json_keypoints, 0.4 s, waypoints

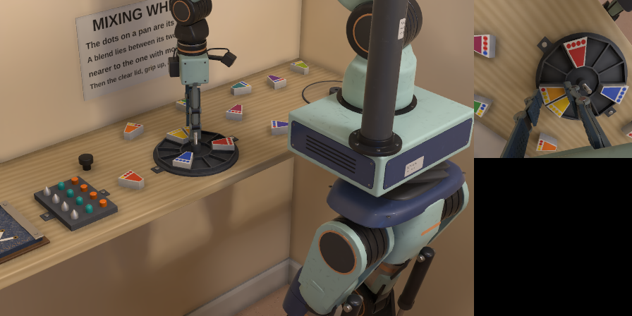R 451 111 43, 1 0 -100, -86 51 -1, 46. Base. Camera -773 1053 861, 65 -57 -51, -66 -75 1
{"arm": {"points": [450.1, 110.5, 163.2, 479.8, 94.1, 43.5, 423.0, 127.6, 43.0]}, "base": [0.0, 0.0, 0.000]}

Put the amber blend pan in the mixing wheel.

{"arm": {"points": [450.1, 110.9, 160.8, 476.3, 96.6, 41.0, 426.7, 125.9, 40.6]}, "base": [-0.1, 0.0, 0.000]}
